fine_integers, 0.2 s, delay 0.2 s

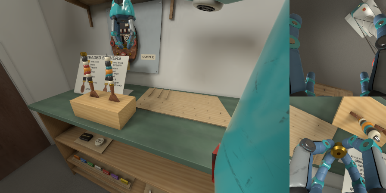R 461 -329 1116, -1 0 -100, 100 1 -1, 18, tips 0 -16 122, 18 0 122, 0 15 122, -14 0 122. L 454 160 1274, 0 0 -100, 0 -100 0, 126, tips 0 73 123, 73 0 123, 0 -73 123, -73 0 123. Base. Head -49 26. Camera 137 -69 1103, 59 -68 -44, -75 -66 0
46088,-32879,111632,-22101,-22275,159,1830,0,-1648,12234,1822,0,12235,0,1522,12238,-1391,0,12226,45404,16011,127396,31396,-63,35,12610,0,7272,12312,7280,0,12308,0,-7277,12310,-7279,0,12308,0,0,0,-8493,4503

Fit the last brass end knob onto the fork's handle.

50110,-27927,113560,-18339,-25560,95,389,0,-356,11600,-171,-100,11142,200,-378,11238,412,-100,11224,45450,16048,127380,31392,-66,31,12610,0,7273,12311,7280,0,12308,0,-7278,12309,-7280,0,12308,4,-6,-2,-8491,4505
